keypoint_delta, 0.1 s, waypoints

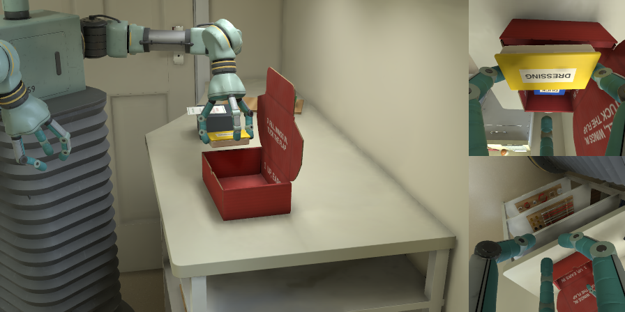R -379 472 1201, 26 91 34, 55 -42 72, 35, tips 0 -26 146, 22 13 146, -22 12 146. L -9 511 1436, 10 93 -36, 70 19 68, 106, tips 0 66 146, 53 -32 146, -48 -28 147. Base. Camera 641, 0 37 93, 100 0 0

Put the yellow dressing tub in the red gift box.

R501500500499500500498500500t500500500i500500500m500500500 L517509472490496487508503512t500497500i497504500m500501500 B500500500
